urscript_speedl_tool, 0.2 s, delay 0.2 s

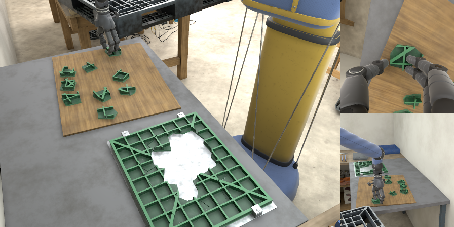R -308 718 1341, 0 100 0, 68 0 -73, 44, tips 0 -34 177, 15 33 178, -15 33 178. Base. Camera 754, 0 65 76, 100 0 0

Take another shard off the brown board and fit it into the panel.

speedl(in_tool([0.002, 0.002, 0.002, 0.00, 0.00, 0.00]), a=5)
rq_move(199)
set_thumb([0.000, -0.016, 0.003])
set_index([0.000, -0.015, 0.000])
set_middle([0.000, -0.007, 0.000])
set_base([0.000, 0.000, 0.00])
